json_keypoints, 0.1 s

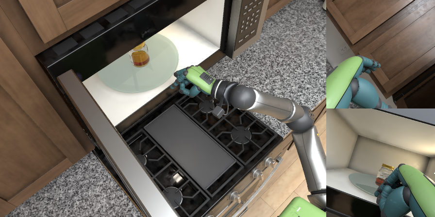R 619 -1 597, 58 53 -63, 70 9 71, 0, tips 21 44 80, 18 48 125, 6 44 74, -10 40 66, -22 39 60. L 297 417 544, 84 -51 17, -49 -86 -15, 96, tips 15 12 123, 21 -106 124, 4 -106 125, -13 -107 122, -28 -104 102. Camera 115 267 1328, 51 -22 -83, -52 -85 -9
{"right": {"points": [550.1, -64.3, 672.3, 612.2, -2.2, 590.0, 626.1, -0.4, 604.2], "thumb": [21.5, 44.2, 80.1], "index": [17.6, 47.7, 124.6], "middle": [6.0, 43.6, 74.5], "ring": [-9.7, 39.7, 66.5], "little": [-22.4, 38.6, 60.1]}, "left": {"points": [195.6, 478.8, 523.5, 267.9, 367.5, 534.9, 325.1, 466.8, 552.7], "thumb": [15.0, 11.9, 123.1], "index": [21.1, -105.6, 124.2], "middle": [4.0, -106.2, 125.3], "ring": [-12.6, -106.9, 121.5], "little": [-28.2, -104.4, 102.2]}}

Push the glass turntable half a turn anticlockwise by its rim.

{"right": {"points": [575.5, -6.9, 689.6, 637.2, 42.7, 598.9, 651.0, 46.9, 612.7], "thumb": [21.6, 44.8, 80.3], "index": [16.8, 48.1, 124.4], "middle": [5.9, 43.4, 74.9], "ring": [-9.7, 39.7, 66.4], "little": [-22.4, 38.6, 60.0]}, "left": {"points": [195.5, 478.7, 523.6, 267.7, 367.2, 535.0, 325.0, 466.5, 552.9]}}
